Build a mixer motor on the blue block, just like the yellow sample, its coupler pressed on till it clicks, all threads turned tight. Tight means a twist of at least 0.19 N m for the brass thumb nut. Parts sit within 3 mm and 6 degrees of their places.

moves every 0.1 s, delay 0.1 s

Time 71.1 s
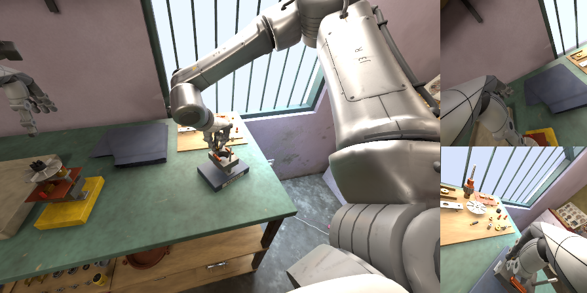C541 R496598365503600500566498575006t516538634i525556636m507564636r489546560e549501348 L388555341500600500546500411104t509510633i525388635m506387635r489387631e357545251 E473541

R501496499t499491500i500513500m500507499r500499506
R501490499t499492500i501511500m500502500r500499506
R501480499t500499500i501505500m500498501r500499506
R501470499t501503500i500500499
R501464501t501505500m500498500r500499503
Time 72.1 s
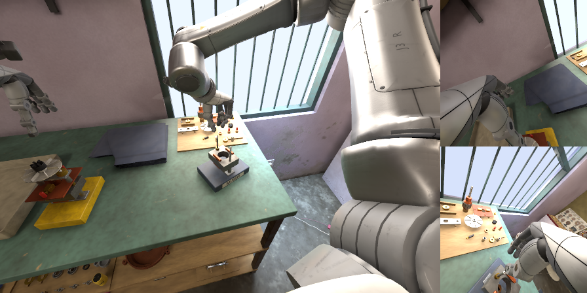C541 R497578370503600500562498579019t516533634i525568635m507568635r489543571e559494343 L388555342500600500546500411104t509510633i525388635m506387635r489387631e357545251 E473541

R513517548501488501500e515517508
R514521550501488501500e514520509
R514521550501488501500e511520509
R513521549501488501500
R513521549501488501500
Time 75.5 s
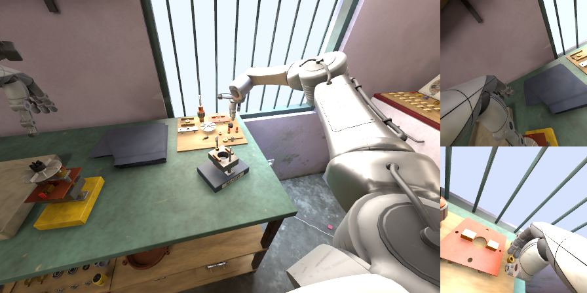C541 R516618450500600502501498600019t516533634i525568635m507568635r489543571e566537358 L388555341500600500546500411104t509510633i525388635m506387635r489387631e356545251 E473541

hold
hold
R499499498
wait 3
Rt500502500i500496500m500497500
Rt501504500i500495500m500495500
Ri500495500m500495500
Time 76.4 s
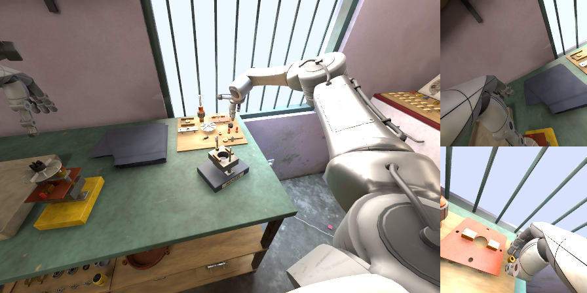C541 R516618450500600502501498600015t516534634i525565636m507565635r489543571e566537358 L388555341500600500546500411104t509510633i525388635m506387635r489387631e356545251 E473541

Rt501504500i500494500m500495500
Rt501504500i500495500m500495500
Ri500494500m500495500
Rt500501499i500498499m500499499
Rt500506498i499498498m499498498r500500499
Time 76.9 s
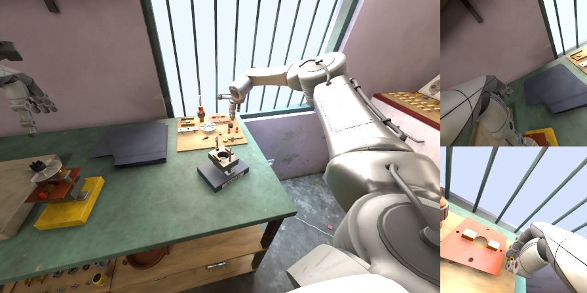C541 R516618450500600502501498600006t516537635i526558636m507560636r489543571e566537358 L388555341500600500546500411104t509510633i525388635m506387635r489387631e356545251 E473541

Rt501510497i499497498m499496497r500500497
Rt501512497i499496499m499495498
R500496498t501511497r500500497
R500491498t500510497i499495498m500494498r500500497
R500488493500499500500t500509497i499494498r500500497
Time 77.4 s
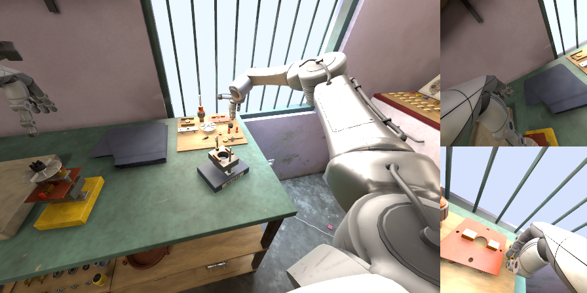C541 R516617450500600502501498600004t517540634i525559635m506561635r489543567e566537357 L388555341500600500546500411104t509510633i525388635m506387635r489387631e356545251 E473541

R499487484500497500500t500509497r500500497e506487497
R498486473500495500500t500509497i499495498r500501497
R497482462500493500500t500510497r500501497
R497481454500492500500t500510497r500501497
R496479450500491500500t500510497i499496499r500501498
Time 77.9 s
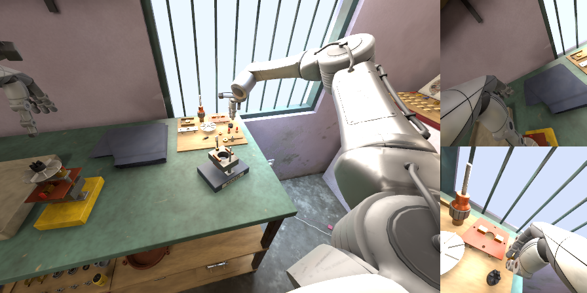C541 R515610437499600503493497600004t517539634i526558635m507560635r489544563e573528354 L388556341500600500546500411104t509510633i525388635m506387635r489387631e357545251 E473541

R495479448499491500500t500510497
R495479448499490500500t500510497r500502499
R496480448499490499500t500510497
R496480448499490499500t500510497e520486484
R495479448498491500500t500510497e518487484
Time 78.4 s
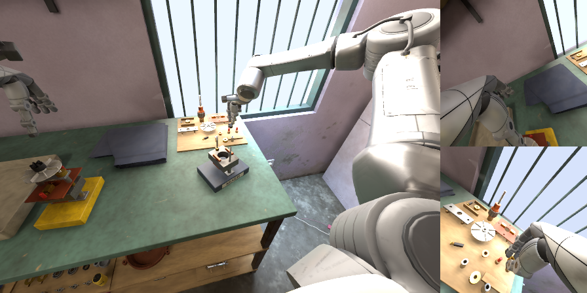C541 R513600411499600504476496597004t517539634i526558635m507560635r489547560e588517345 L388556341500600500546500411104t509510633i525388635m506387635r489387631e356545251 E473541

R495479448498491500500t500510497e518490484
R496480448499490500500t500510497e518492484
R496480448499490500500t500510497
R495479448499490500500t500510497
R495480448499490499500t499509497
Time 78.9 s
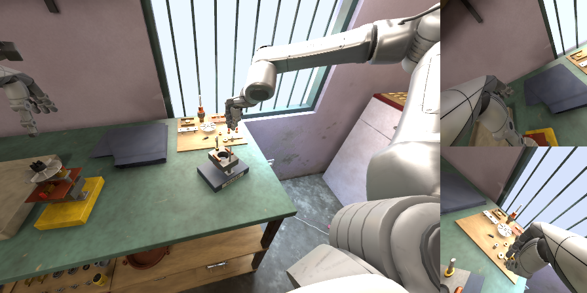C541 R510590384498600504460496591004t517539634i526558635m507560635r489547560e600511335 L388556341500600500546500411104t509510633i525388635m506387635r489387631e356545251 E473541

R495480448499490499500t499509497
R495479448499490500500t499510497
R496480451499491500500t499510497
R497482456499492500500t499510497
R497489465499493500500t499510497
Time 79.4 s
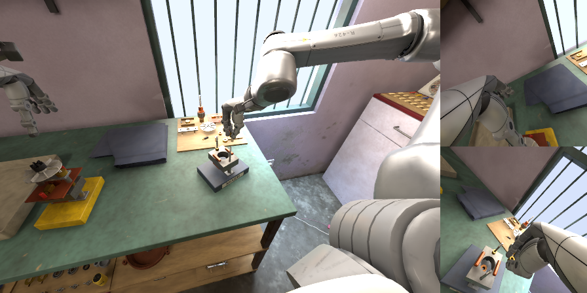C541 R508579358497600504445495583004t517539634i526558635m507560635r489547560e608510327 L388556342500600500546500411104t509510633i525388635m506387635r489387631e356545251 E473541

R497497475499495500500t499510497e499495497
R498504485t499510497m500494497
R499508493t499510497
R500508498t499510497
R501504499t499510497
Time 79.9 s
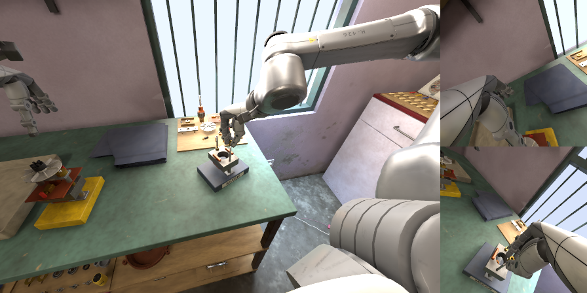C541 R507580349497600503440496580004t517539634i526558635m507560635r489547560e609508325 L388555342500600500546500411104t509510633i525388635m506387635r489387631e356545251 E473541

Rt499510497
R500499499t499510497
Rt499510497
Rt499510497
Rt499510497
Rt499510497
Rt499510497
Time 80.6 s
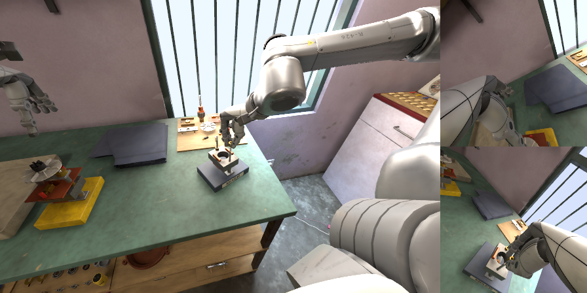C541 R507581349497600503440496580004t517539634i526558635m507560635r489547560e609509326 L388555342500600500546500411104t509510633i525388635m506387635r489387631e356545251 E473541

Rt499510497
Rt499510497
R501500499t499510497
Rt499510497
Rt499510497
Rt499510497
Rt499510497
Rt499510497
R499499499t499510497
R498500500500499500500t499510497
R499501500t499510497
R500502499t499510497
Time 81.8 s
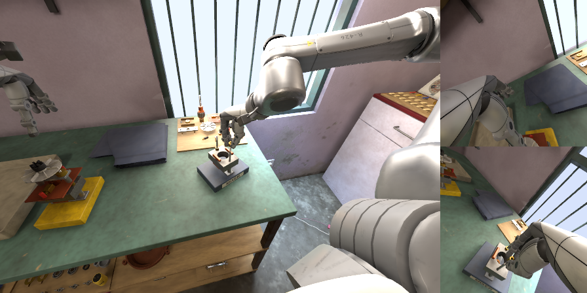C541 R507581350497600503440496580004t517539634i526558635m507560635r489547560e609509326 L388555342500600500546500411104t509510633i525388635m506387635r489387631e356545251 E473541

R500503498t499510497
R500503498t499510497
R500503499t499510497
R500502499t499510497
R500501499t499510497
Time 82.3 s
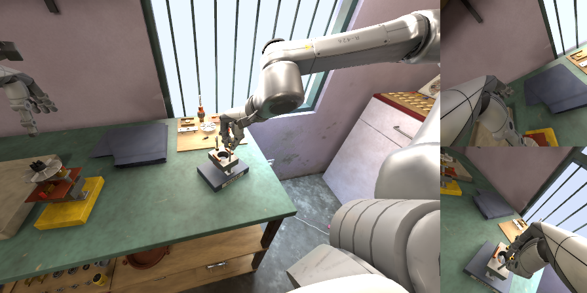C541 R507583350497600502439496579004t517539634i526558635m507560635r489547560e608509327 L388555342500600500546500411104t509510633i525388635m506387635r489387631e356545251 E473541

Rt499510497
Rt499510496
Rt499510496
R500501499t499510497
R500507499t499510497
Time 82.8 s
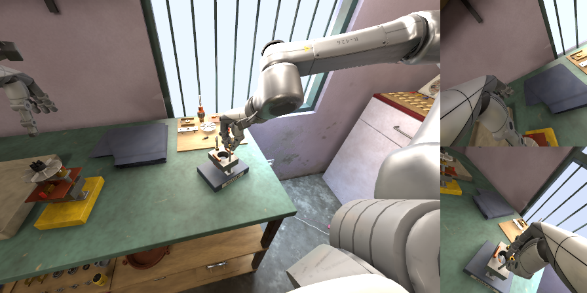C541 R507583350497600502439496579004t517539634i526558635m507560635r489547560e608509327 L388555342500600500546500411104t509510633i525388635m506387635r489387631e356545251 E473541

R500514499501500499500t499510497
R500522499t499510497
R499526499501500499500t499510497
R500523499t499510497
R500517499t499511497
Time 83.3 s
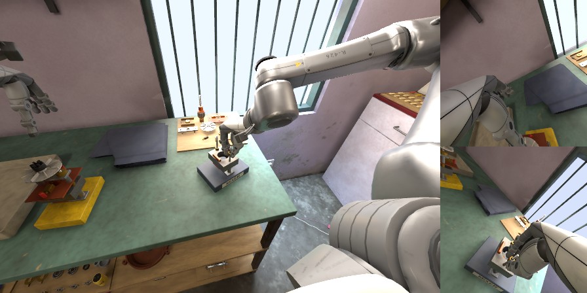C541 R507592350498600503439496579004t517538634i526557635m507560635r489547560e605511331 L388555342500600500546500411104t509510633i525388635m506387635r489387631e356545251 E473541

R500510499t499511497
R500504499501500499500t499511497
Rt499511497
Rt499511497
Rt499511496
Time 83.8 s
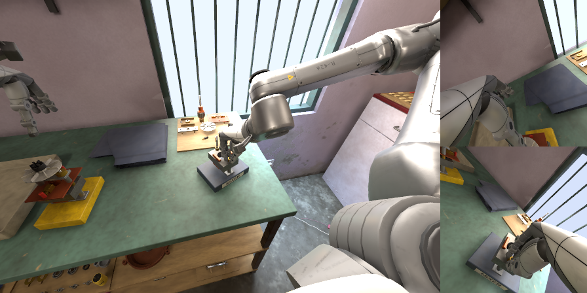C541 R507598350499600504439496579004t517538634i526557635m507560635r489547560e603512333 L388555342500600500546500411104t509510633i525388635m506387635r489387631e356545251 E473541

Rt499511496
Rt499508497i499498499m499496498
Rt500503500i500499500m500499500
Rt500500501i500501500m500501500
R500499499t500499500
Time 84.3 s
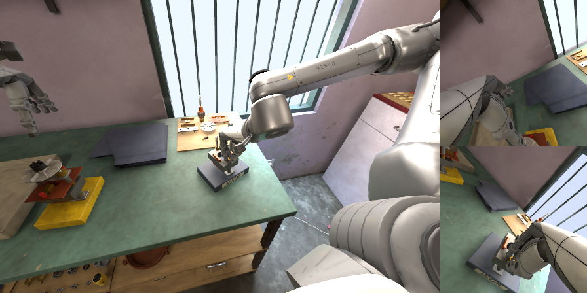C541 R507598350499600504439496579005t516537634i526558636m507560635r489547560e603512333 L388555342500600500546500411104t509510633i525388635m506387635r489387631e356545251 E473541

Ri500501500m500501500
Rt500499500i500501500m500501500
R500498499t500497500i500503500m500503500
R500493499t499494500i500508500m500506500r500499503
R500486499t499496500i500508500r500499506
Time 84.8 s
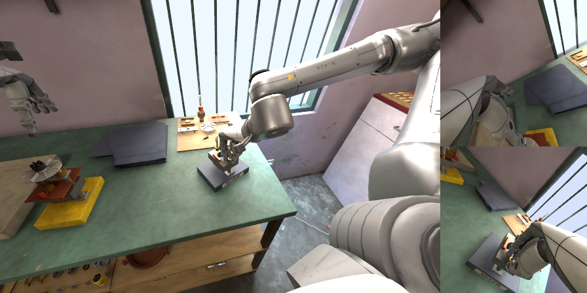C541 R507597350500600504439496579011t516535635i526560635m507563635r489547560e603511333 L388555342500600500546500411104t509510633i525388635m506387635r489387631e356545251 E473541

R500475498t500499500r500499506e506492491
R500467499t500502500r500499506e508491488
R499464501500501500500r500498505e507492490
R498465505499502500500e504493493
R495471517499505500500r500499502e496492500
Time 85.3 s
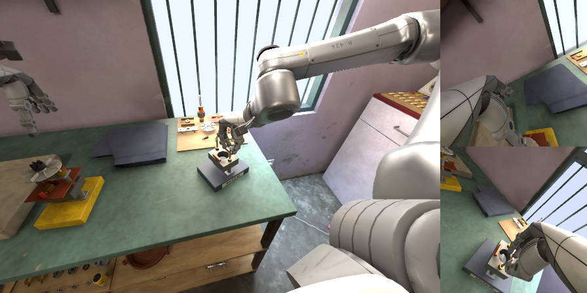C541 R507584350499600505440496580019t516533635i526568635m507568635r489544569e606508328 L388555342500600500546500411104t509510633i525388635m506387635r489387631e356545251 E473541

R492480529500508500500e488492507
R488493540500511500500e477493516
R486503547500513500500e470495521
R485509550500514500500e466497524
R486511550501514500500e465499523
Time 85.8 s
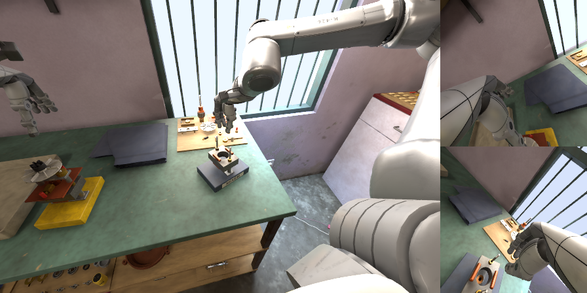C541 R502576367500600503453498588018t516533635i526568635m507568635r489543571e599505332 L388555342500600500546500411104t509510633i525388635m506387635r489387631e356545251 E473541

R486511550501514501500e464502523
R486511551501514501500e463504522
R486511551501514500500
R486512551501514500500
R486512551501514500500
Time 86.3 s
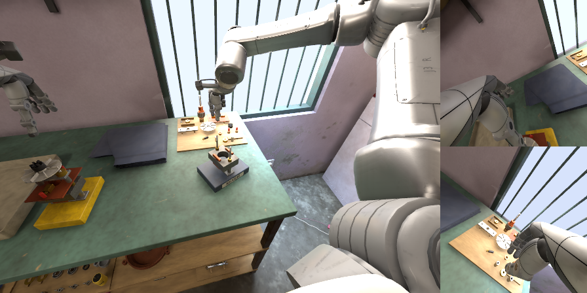C541 R494582394501600501477499597018t516533635i526568635m507568635r489543571e580506343 L388555341500600500546500411104t509510633i525388635m506387635r489387631e356545251 E473541

R486512551502515501500
R486511550502515501500
R486511550502514500500e452519517
R486512551501514500500e450523515
R486512549501513500500e449528513
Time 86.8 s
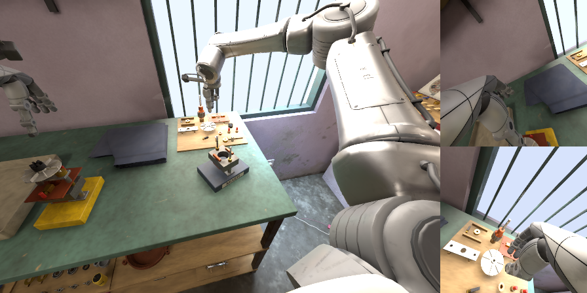C541 R486589424501600501506499600018t516533635i526568635m507568635r489543571e554516354 L388555341500600500546500411104t509510633i525388635m506387635r489387631e357545251 E473541

R488512541502512501500
R492511532502509501500
R496511518502505500500
R499511506
R501507500
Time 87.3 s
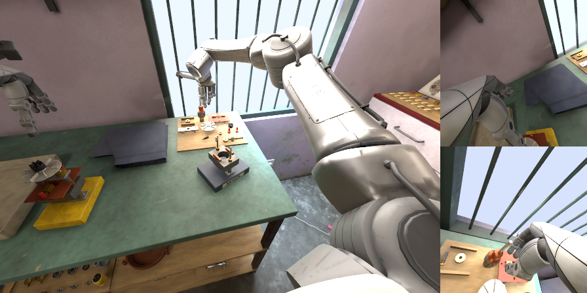C541 R481595441501600500521500598018t516533635i526568635m507568635r489543571e539526357 L388555341500600500546500411104t509510633i525388635m506387635r489387631e357545250 E473541

R501503499
hold
hold
hold
R499499498t500499500i500501500m500501500
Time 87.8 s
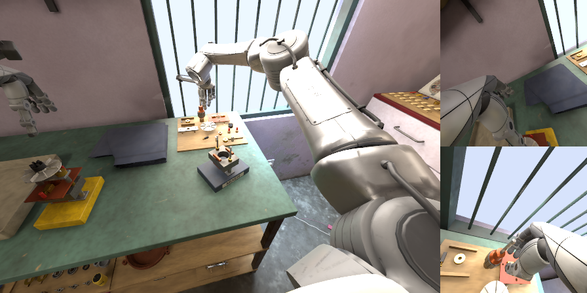C541 R481597442501600501521499598018t516533635i526568635m507568635r489543571e539527357 L388555341500600500546500411104t509510633i525388635m506387635r489387631e357545251 E473541

R498500499t499496500i500505500m500505500
R498500499t499494500i500507500m500507500
R498500499i500505500
R498499499
R497500499
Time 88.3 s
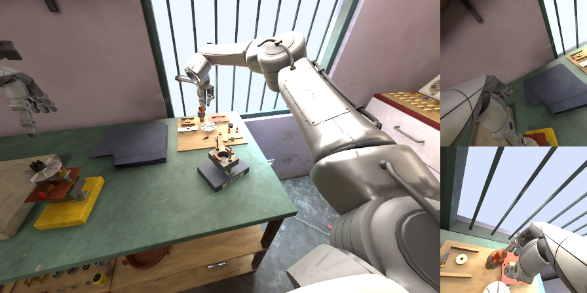C541 R480598442501600501521499598030t515528635i526574635m507574635r489543571e538527357 L388555341500600500546500411104t509510633i525388635m506387635r489387631e357545251 E473541

R492502500
R487504502
R487504502
R491503501501501500500
R496501499
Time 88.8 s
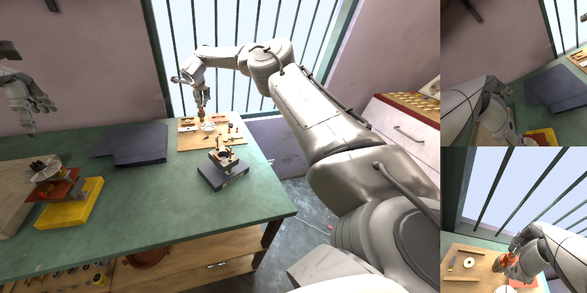C541 R474600443501600501522499598031t515527635i526574635m507575636r489543571e531531357 L388555341500600500546500411104t509510633i525388635m506387635r489387631e357545251 E473541

hold
hold
R501499499
hold
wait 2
Rt501504500i500498500m500498500
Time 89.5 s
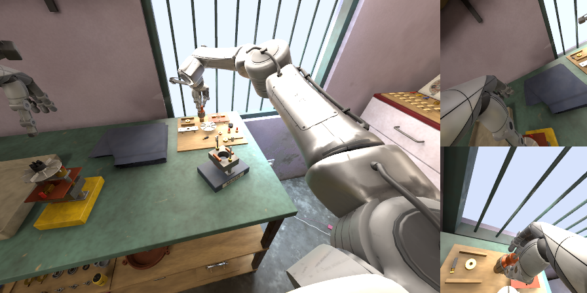C541 R474600443501600502522498597031t515527635i526574635m507575636r489543571e530531357 L388555341500600500546500411104t509510633i525388635m506387635r489387631e357545251 E473541

Rt501508500i500495500m500494500
Ri500492500m500491500
Rt501506500i500495500m500494500
Rt500503500i500495500m500499500
Rt500504499i500499500m499497499
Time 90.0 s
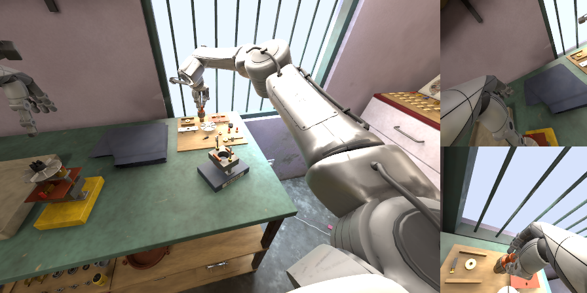C541 R474600443501600502522498597018t516534635i526567636m507569636r489543571e530531357 L388555341500600500546500411104t509510633i525388635m506387635r489387631e357545251 E473541

Rt501510497i499496499m499494498r500500498
Rt501513496i499495498m499492497r500500497
R501498498t501513496r500500497
R501493498t501513496i499494498m500492497r500500497
R501487498t501512496r500500497
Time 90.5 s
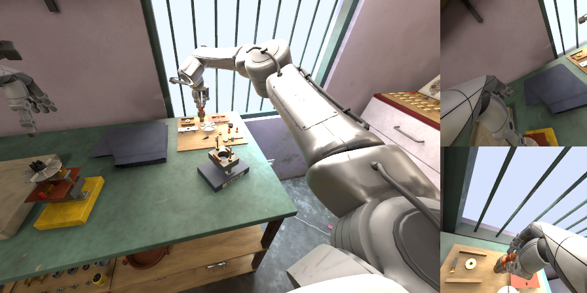C541 R474600443501600502522498597015t516536634i526566635m506568636r489543568e530531357 L388555341500600500546500411104t509510633i525388635m506387635r489387631e357545251 E473541

R502481494t501514496i499493498m500491497r500500497
R504478488t501516495i498492498m500490496r500501497
R508478477t501518494m500489495r500501497
R511480465t501518494r500501497
R514480456t501518494i499492497
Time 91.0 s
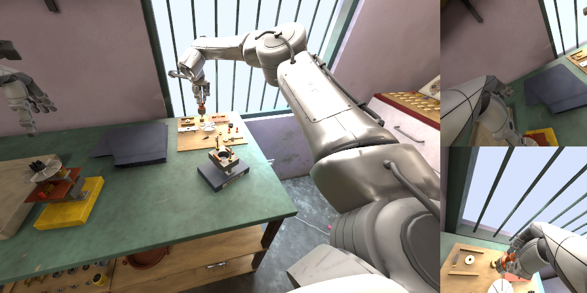C541 R476591436501600502522498597015t516536634i525566636m507567636r489544563e536523356 L388555341500600500546500411104t509510633i525388635m506387635r489387631e357544250 E473541

R516479451t501518494m499490496r500501498
R517479450t501518494
R516479449t501518494r500502499
R516479449t501518494m500490496e524476487
R516479449t501518494e522477486
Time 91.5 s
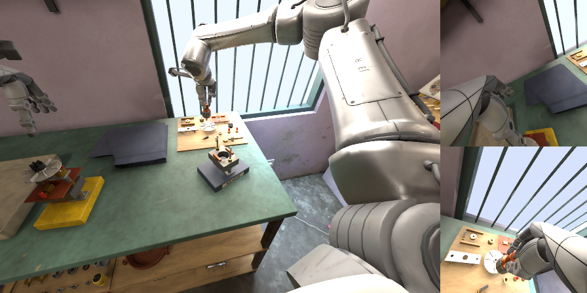C541 R485580409500600503522497597014t516536634i526565635m506567636r489547560e557504349 L388555341500600500546500411104t509510633i525388635m506387635r489387631e357545251 E473541

R516479450t500518494e522480486
R516479450t500518494e521483486
R516480449499500499500t500518494e520485485
R516480449t500518494e519486485
R516479449t500518494e518487485
